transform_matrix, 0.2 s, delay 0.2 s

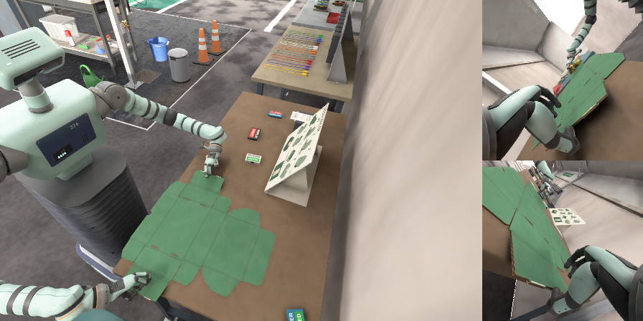R 575 -212 825, 40 27 -88, 35 84 42, 25, tips 13 13 91, 13 65 91, 5 36 62. L 501 280 829, 25 -45 -86, -25 82 -51, 25, tips 13 -13 90, 13 -65 91, 5 -36 62. Base. Camera 942 -302 1695, -31 62 -72, 88 48 4
right matrix: -0.849 0.350 0.396 0.575 0.473 0.838 0.273 -0.212 -0.236 0.419 -0.877 0.825; gripper: 0.025; thumb: 0.013 0.013 0.091; index: 0.013 0.065 0.091; middle: 0.005 0.036 0.062
left matrix: -0.934 -0.252 0.252 0.501 -0.344 0.824 -0.450 0.280 -0.094 -0.507 -0.857 0.829; gripper: 0.025; thumb: 0.013 -0.013 0.090; index: 0.013 -0.065 0.091; middle: 0.005 -0.036 0.062
base: 0.000 0.000 0.000

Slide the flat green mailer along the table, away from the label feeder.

right matrix: -0.853 0.347 0.390 0.568 0.469 0.838 0.280 -0.214 -0.230 0.422 -0.877 0.829; gripper: 0.024; thumb: 0.016 0.015 0.090
left matrix: -0.933 -0.258 0.252 0.494 -0.350 0.817 -0.458 0.269 -0.088 -0.516 -0.852 0.833; gripper: 0.023; thumb: 0.015 -0.015 0.090
